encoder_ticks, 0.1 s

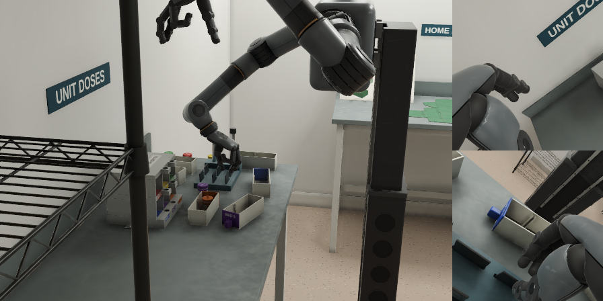R joints 56 31 -87 62 -79 84 37, 409 -86 71, 1 1 -100, -100 0 -1, 17, tips 17 30 124, 25 64 125, 6 63 125, -13 40 67. L joints -25 77 68 122 93 -98 16, 375 487 589, 0 0 -100, -100 0 0, 96, tips 17 13 122, 29 -106 123, 6 -107 125, -13 -40 67. Torso joints 884. Base. Camera 8 1807 771, 20 -93 -31, -98 -21 0
2688,2398,1052,2749,1153,3008,2473,17,17,30,124,25,64,125,6,63,125,-13,40,67,1767,2919,2825,3438,3110,937,2228,96,17,13,122,29,-106,123,6,-107,125,-13,-40,67,884,0,0,2048

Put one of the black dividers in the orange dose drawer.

2685,2389,1051,2735,1151,3005,2468,16,17,31,124,25,63,124,6,63,125,-13,40,67,1767,2919,2825,3438,3110,937,2228,96,17,13,122,29,-106,123,6,-107,125,-13,-40,67,884,0,0,2048
